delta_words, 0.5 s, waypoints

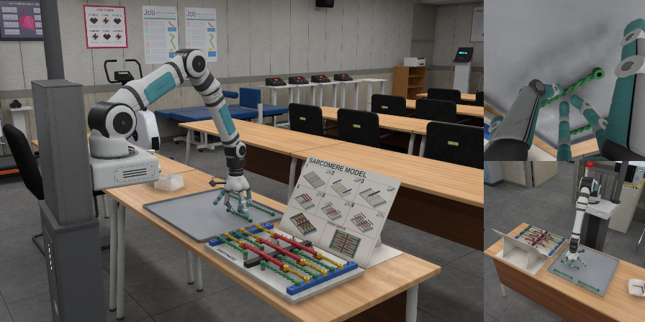R -24 657 1811, 3 100 -4, 81 0 58, 21, tips 0 -18 146, 112 -36 130, 11 15 146, -11 15 147, -112 -37 129. Base. Camera 1404, 0 24 97, 100 1 0

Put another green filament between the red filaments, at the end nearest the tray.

R right 1 down 8 tipaway 0 close 1t500500500i499500500m500500500r501499501l500500500 B500500500
